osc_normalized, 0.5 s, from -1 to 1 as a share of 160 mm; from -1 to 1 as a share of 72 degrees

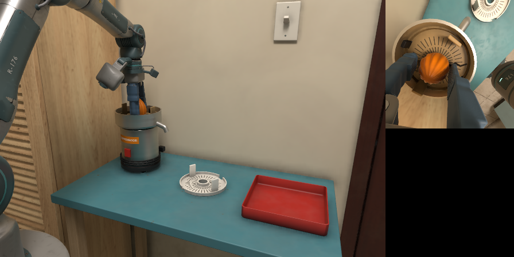R 630 -11 215, 1 -1 -100, -99 -14 -1, 66. Camera -249 -461 439, 92 26 -28, 27 -96 0

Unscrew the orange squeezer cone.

[0.080, 0.171, 0.000, 0.006, -0.005, -0.807, -0.48]
